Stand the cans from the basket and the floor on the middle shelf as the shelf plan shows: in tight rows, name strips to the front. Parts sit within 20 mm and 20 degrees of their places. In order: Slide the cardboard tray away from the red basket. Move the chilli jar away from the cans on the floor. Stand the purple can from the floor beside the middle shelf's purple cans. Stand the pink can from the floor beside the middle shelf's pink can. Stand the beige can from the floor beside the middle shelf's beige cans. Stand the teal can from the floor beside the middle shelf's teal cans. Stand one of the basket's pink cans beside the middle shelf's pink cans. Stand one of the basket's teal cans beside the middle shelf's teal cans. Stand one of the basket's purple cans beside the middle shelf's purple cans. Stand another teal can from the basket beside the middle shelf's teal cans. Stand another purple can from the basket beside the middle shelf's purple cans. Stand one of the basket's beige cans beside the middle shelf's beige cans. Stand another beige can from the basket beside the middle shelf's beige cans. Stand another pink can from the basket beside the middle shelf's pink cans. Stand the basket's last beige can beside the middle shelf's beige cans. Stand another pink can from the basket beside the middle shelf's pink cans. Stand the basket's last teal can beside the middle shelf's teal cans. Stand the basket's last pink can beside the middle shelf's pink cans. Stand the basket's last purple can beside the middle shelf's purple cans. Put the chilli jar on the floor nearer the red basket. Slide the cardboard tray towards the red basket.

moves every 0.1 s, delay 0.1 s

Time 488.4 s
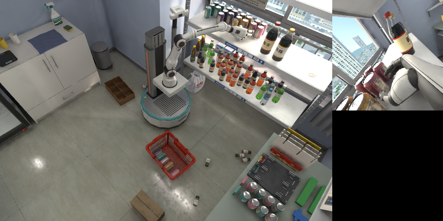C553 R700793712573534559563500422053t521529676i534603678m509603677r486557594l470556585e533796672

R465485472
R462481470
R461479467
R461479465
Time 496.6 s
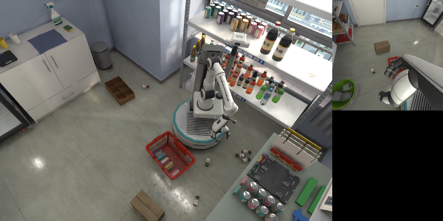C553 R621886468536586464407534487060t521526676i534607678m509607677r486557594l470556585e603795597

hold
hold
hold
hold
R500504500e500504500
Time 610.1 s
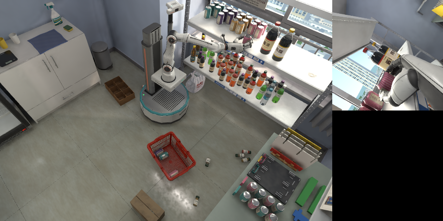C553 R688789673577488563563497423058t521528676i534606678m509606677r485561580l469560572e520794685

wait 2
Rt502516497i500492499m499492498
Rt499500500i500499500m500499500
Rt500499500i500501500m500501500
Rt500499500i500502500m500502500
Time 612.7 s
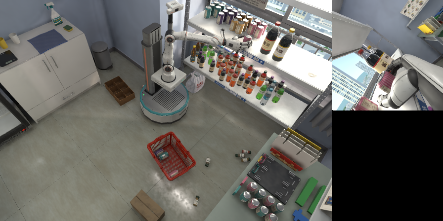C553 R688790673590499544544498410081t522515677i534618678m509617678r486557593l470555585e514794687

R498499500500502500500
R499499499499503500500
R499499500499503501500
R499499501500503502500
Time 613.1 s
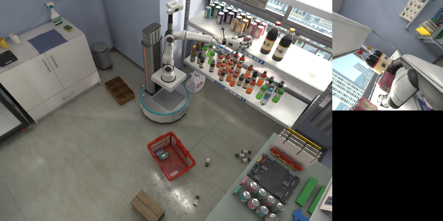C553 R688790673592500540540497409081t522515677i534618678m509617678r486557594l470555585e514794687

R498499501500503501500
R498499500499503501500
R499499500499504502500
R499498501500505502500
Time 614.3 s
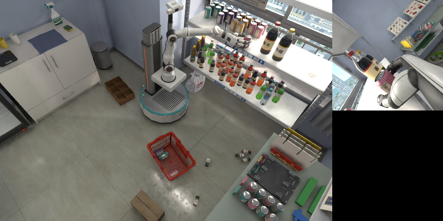C553 R688791673598516506507500400081t522515677i534618678m509617678r486557594l470555585e520794688

R500499503500514506500
R500499503500513505500t500503500i500497500m500497500
R500499502500511504500t500509500i500492500m500492500
R500499500501508503500t500512500i500488500m500493500
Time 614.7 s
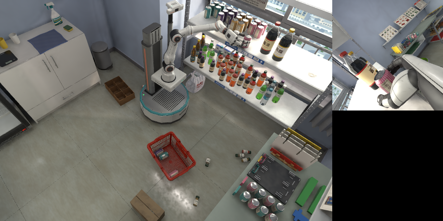C553 R688792674596525488488500401075t522518677i534615678m509615678r486557594l470555585e530796691

R500499500501504501500t500511500i500488500m500502500
R500498500t500510500i500503500
Rt500504499i499497499m500496499r500500499l500500499
Rt501515497i498490498m500486498r500500496l500501497
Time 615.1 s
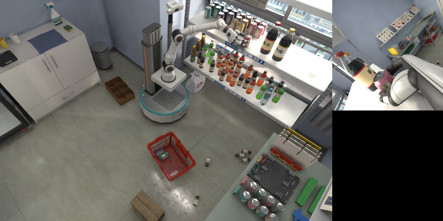C553 R688792674595526485484500401064t521528677i534611678m509615678r486557593l470555584e532797692

Rt502524495i498481497m500481497l501501496
Rt502527494r500500496l501501496
Rt503530493i499482497m499485497r500500496l501501496
Rr500500496
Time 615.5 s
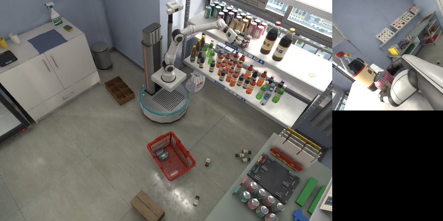C553 R688792674595526485484500401059t521527676i534607678m509608677r486557588l470557579e532797692

Rr500501496l500501497
Rr500501496l500501497
R499498499
R499491499r500501496l500501497
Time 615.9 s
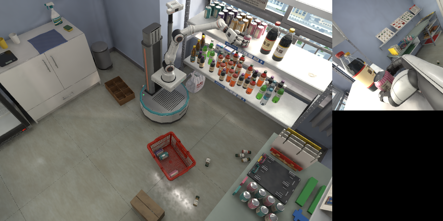C553 R688792674595526485484500401059t521527676i534607678m509608677r486558583l470558576e532797692

R498484499
R493478494
R486476488r499502498l500501498
R476478477
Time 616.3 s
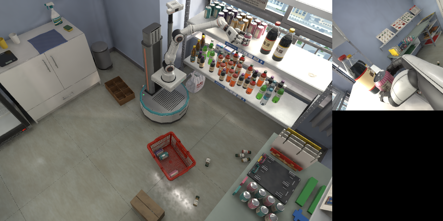C553 R686785671595526485484500401059t521527676i534606678m509608678r486559581l469559573e531796692

R468484469
R465488466
R468492470
R477495479
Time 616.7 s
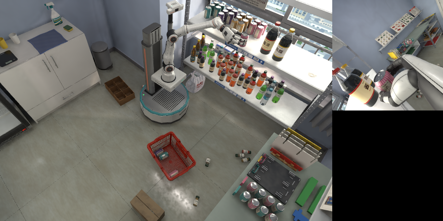C553 R672780658596525486485500401059t521527676i534606678m509608678r486560579l469560572e516794688

R486496487
R490496491499500500500
R492496493499500499500
R493495495500500498500
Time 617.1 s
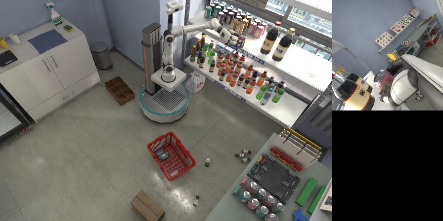C553 R668778653596525486485499401059t521527676i534606678m509608678r486560579l469560572e510794687

R494494496500499498500
R496494497
R497494498500499499500
R498494499499498498500
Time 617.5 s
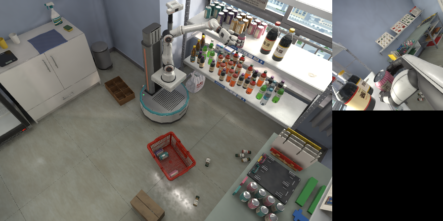C553 R666776652597523487487500401059t521527676i534606678m509608678r486560579l469560572e508794687

R499493500499497497500
R500493501500497497500
R500493502500498497500
R501493503499498497500
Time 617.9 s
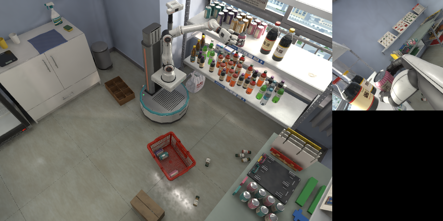C553 R667774653598518491491499400059t521527676i534606678m509608678r486560579l469560572e507794687

R501493503499497498500
R502493503499497498500
R502492504499497497500
R502493505500497497500t505531493i498483497r500501500
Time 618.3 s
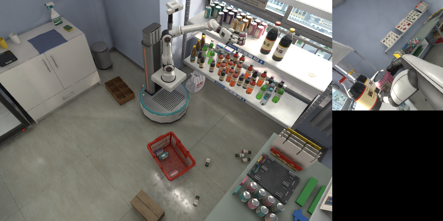C553 R669771655599515495495498400059t521527676i534606678m509608678r486560579l469560572e507794687

R502493504500497497500
R502492504499497497500
R502493505499497497500
R501493505499497497500
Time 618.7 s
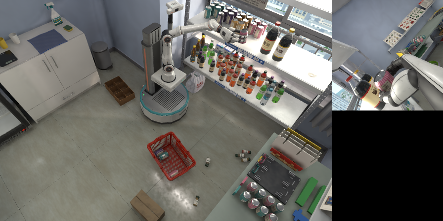C553 R670768658599511499500497400059t522527676i533607678m508608678r486561580l469560572e506794687

R501493505499496498500
R501493504499496498500
R500493504500497497500
R500494503500497498500
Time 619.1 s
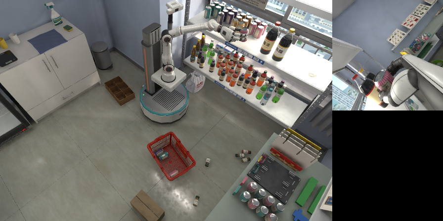C553 R671765660600508504505496400059t522527676i533607678m508608678r486561580l469560572e506794687

R499494502499498498500
R498495502499498498500
hold
R498497500
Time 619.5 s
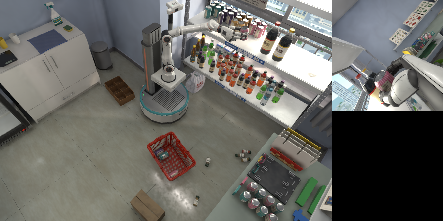C553 R671764661600506507507494400059t522527676i533607678m508608678r486561580l469560572e505794687

hold
hold
hold
Rt503531493 B504498500
B516494500
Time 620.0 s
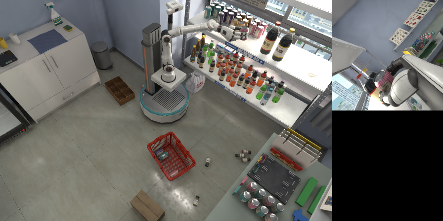C553 R671764661600506507507494400059t522527676i533606678m508608678r486561580l469560572e505794686

B530488499
B540484498
B541484498
B534487498
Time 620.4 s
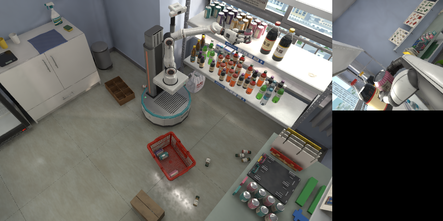C553 R679764645600506507507494400059t521527676i533606678m508608678r486561580l469560572e513794672

B520492499
hold
hold
hold
